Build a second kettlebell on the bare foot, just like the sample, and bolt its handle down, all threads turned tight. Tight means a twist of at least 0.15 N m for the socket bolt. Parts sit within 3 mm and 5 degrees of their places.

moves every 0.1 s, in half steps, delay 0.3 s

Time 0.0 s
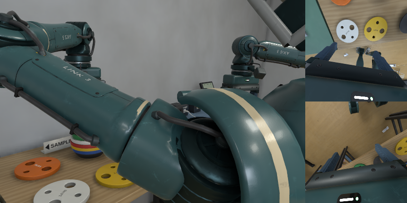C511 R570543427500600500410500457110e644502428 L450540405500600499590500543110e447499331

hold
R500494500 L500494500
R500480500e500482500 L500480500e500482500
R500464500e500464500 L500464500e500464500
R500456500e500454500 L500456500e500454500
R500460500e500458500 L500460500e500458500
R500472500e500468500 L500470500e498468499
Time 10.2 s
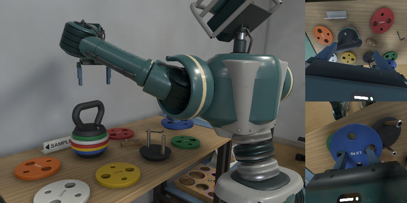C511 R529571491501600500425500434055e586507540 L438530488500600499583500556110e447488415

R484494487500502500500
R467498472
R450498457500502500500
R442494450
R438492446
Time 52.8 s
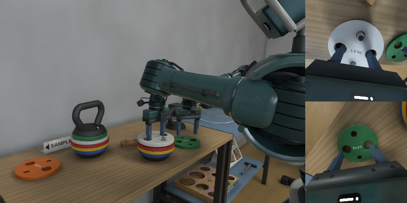C511 R543589507500600500405500469080e615518522 L505584471500600500575500566063e505513397

L502506501501500498515
hold
hold
hold
hold
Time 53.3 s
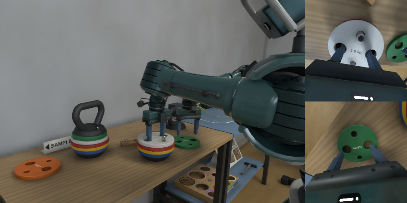C511 R543589507500600500405500469080e615518522 L505584471500600500575500566064e505513397

hold
hold
hold
R497516501500500500487 L498474499
R495532504 L500446496
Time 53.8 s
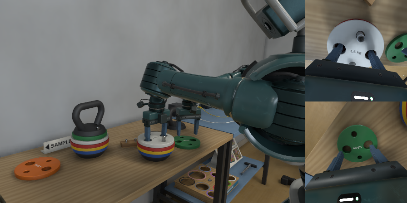C511 R543589507500600500405500469080e615518522 L505585471501600500575499566078e505514397

R495540504 L500426478
R496538503 L500422451
R497532501 L501424420e456430424
R500526500 L502432395e453428402
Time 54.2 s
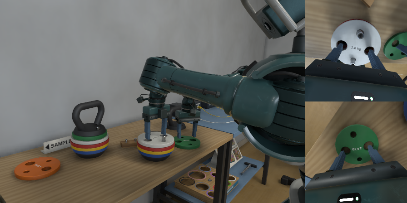C511 R542593507500600500405500469067e614519522 L505578470500600500575499566078e504511396

R500514500 L503436385
L504436383
L504438387
L503442394
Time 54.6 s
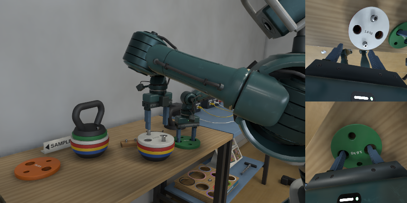C511 R542600508500600500405500469067e612521522 L505563452500600501575499566078e496497382

L502454413
L500468437
L501484467
L501494489
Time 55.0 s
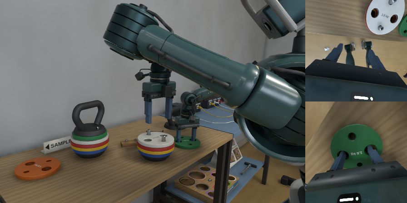C511 R542600508500600500405500469067e612521522 L506550430500600501575499566078e490488359

hold
hold
hold
hold
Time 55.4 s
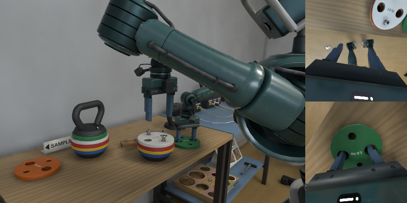C511 R542600508500600500405500469067e612521522 L506547424500600501575499566078e490486350

R498500499
hold
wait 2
R500502500500500500460
R500500500500500500460
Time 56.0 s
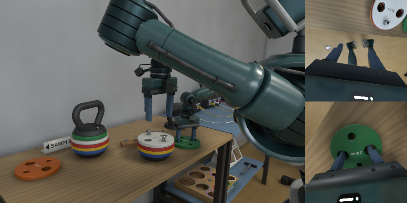C511 R542600508500600500405500469067e612521522 L506547424501600500575499566078e490486351

R500500500500500500460
hold
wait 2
R500500500500500500460
R500500500500500500490
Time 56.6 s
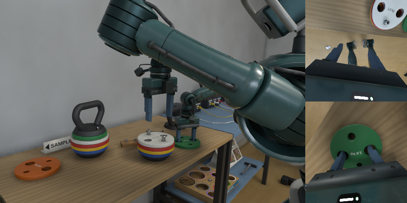C511 R542600508500600500405500469067e612521522 L506547424501600500575499566078e490486351

R500500500500500500490
R500500500500500500490
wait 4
R500480500
R498458499
R493430496502496501500 L500500500
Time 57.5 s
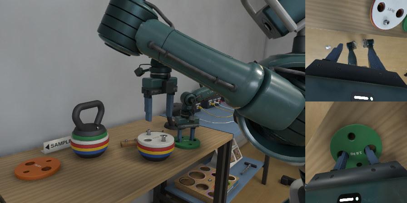C511 R542600508500600500405500469053e612521522 L506547424501600500575499566078e490486351

R487414491502492501500
R479396476500480500500
R468396461499466502500e476466499
R458410445501458503500e453466496
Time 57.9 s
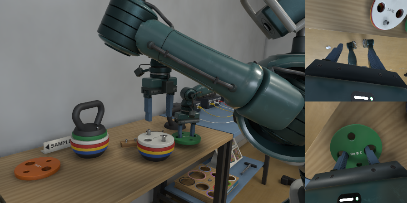C511 R541592507500600500406500467053e613520522 L506547424501600500575499566078e490486351

R454432436500458500500e440470494
R459458443500466500500e441482492 L499500497
R468474457499476502500e454490493
R485488477500488500500e479492496
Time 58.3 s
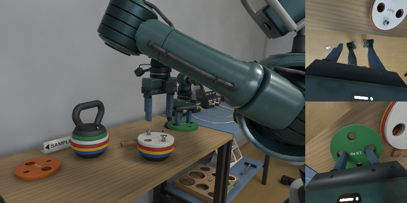C511 R535575498501600500416500445053e608514522 L506548424501600500575499566078e490486351

Re492494498 Le504494500
hold
hold
R501490498
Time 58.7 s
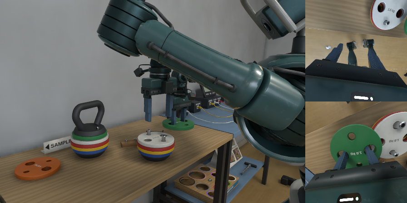C511 R530572491501600500426501433053e599511521 L506548424501600500575499566078e490486351

hold
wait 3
R482490486500502500500
R465490471500504500500
R448490458
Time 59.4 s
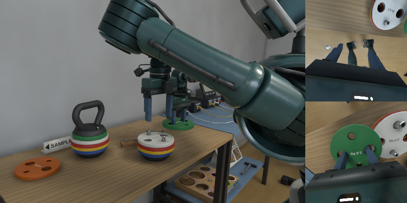C511 R530572491501600500425501433053e598511520 L506547424501600500575499566078e490485351

R440490449501502503500 L501500498
R433488446
R435488447e426492469
R444490456e437494470
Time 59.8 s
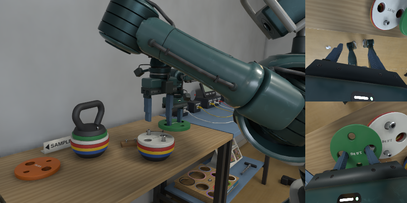C511 R523572486501600500424501435053e591511519 L506547424501600500575499566078e490485351

R455490461e446492470
R467490472e463496479
R474490480e474498485
R488498489e485498490
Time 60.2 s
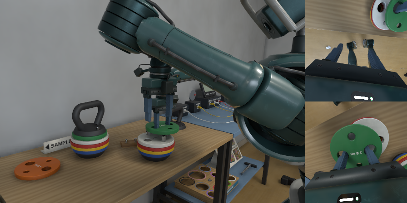C511 R510572475500600500424500435053e575510513 L506547424501600500575499566078e490485351

R496504495e492500494
R503506499e498504499
R502504501e496502498
R502506501e496500498
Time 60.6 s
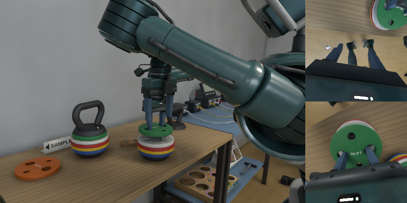C511 R504573471500600500424500435053e569511509 L506548424501600500575499566078e490485351

Re498502499
hold
hold
R502496501
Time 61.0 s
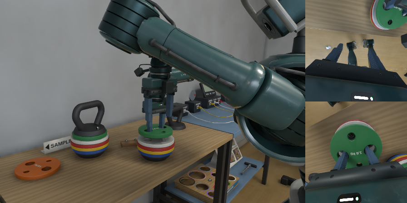C511 R504574471500600500424500435053e569511509 L506547424501600500575499566078e490485351

R502488501
R502490501
R502494501
R503500499500500500500
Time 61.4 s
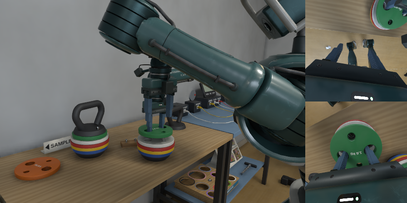C511 R504574471500600500424500435053e569511509 L506548424501600500575499566078e490485351

R503504499
R503506499
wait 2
R501496498
R501488498
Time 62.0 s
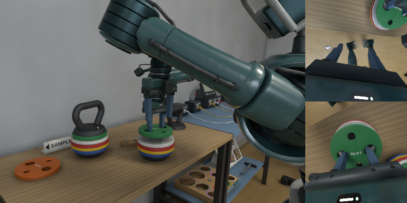C511 R505574471500600500424500435053e569511509 L506547424501600500575499566078e490485351

R499488497
R497492496
R496498498
R498504499
hold
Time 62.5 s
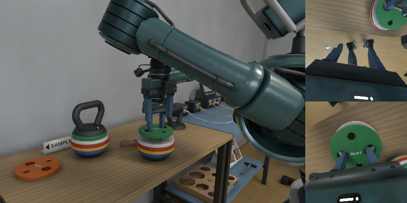C511 R505574471501600500424501435053e569511509 L506548424501600500575499566078e490485351

hold
R496490500
hold
R496488500
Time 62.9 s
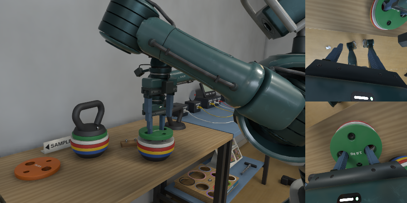C511 R505576470501600500424501435053e569512509 L506548424501600500575499566078e490485351

R496496500
R496504500
R496510500
R496508500
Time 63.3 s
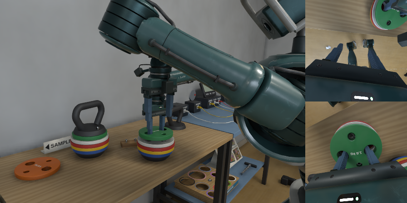C511 R505576470501600500424501435053e569512509 L506547424501600500575499566078e490485351

R496500500
hold
hold
R496506500500502500515
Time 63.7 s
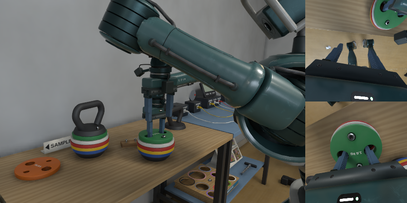C511 R505579470500600500424500435053e569514509 L506547424501600500575499566078e490485351

hold
hold
R502504501501500498500
hold
hold
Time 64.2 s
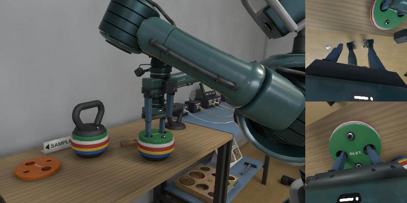C511 R504580470500600500424500435066e568514509 L506547424501600500575499566078e490485351

hold
hold
R500474500
R503444504498500504500
R517410515489504517500e559462530
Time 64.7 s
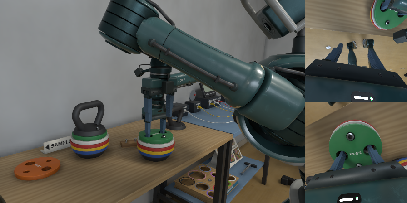C511 R504580470501600500424501435068e568514509 L506548424501600500575499566078e490485351

R535396529481508528500
R546402528468516536500
R546424512455522535500
R518438478438530534500
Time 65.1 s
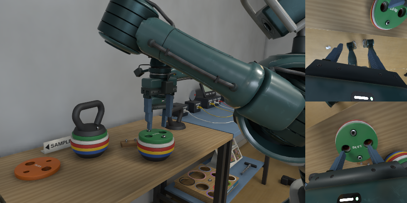C511 R507567472493600495423492436068e573510511 L506548424501600500575499566078e490485351

R487442446428532531500
R471436438424534526500e552526508
R471426447421536523500
R475418469418538519500
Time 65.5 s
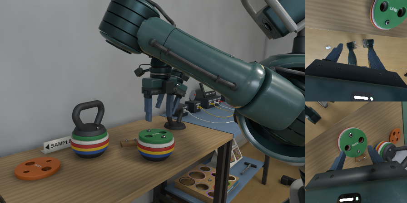C511 R513551472465587465421453461068e599511521 L506547424501600500575499566078e490485351

R477418488418538516500
R480420508418538512500
R483422525419538510500
R485428542419538510500
